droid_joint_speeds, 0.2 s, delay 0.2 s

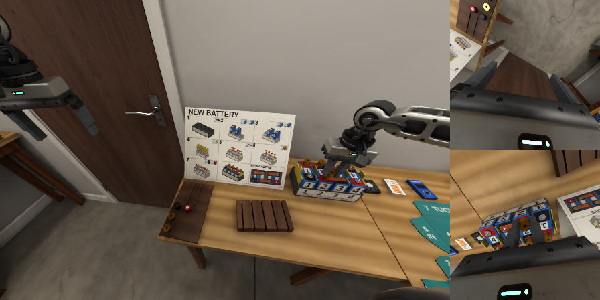R joints 107 82 -118 108 -91 78 -132, 370 -410 154, -1 1 -100, 39 92 1, 22. L joints 106 53 -91 83 -82 102 -149, 490 320 322, 0 0 -100, 0 100 0, 110. Torso joints 460. Base. Camera 122 -14 539, 73 -13 -67, -17 -99 0

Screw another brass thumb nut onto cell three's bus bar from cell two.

[-0.13, -0.01, -0.02, -0.32, 0.04, -0.12, -0.72, 0.88, 0.00, 0.00, 0.00, 0.00, 0.00, 0.00, 0.00, 0.00, 0.000, 0.000, 0.000, 0.00]
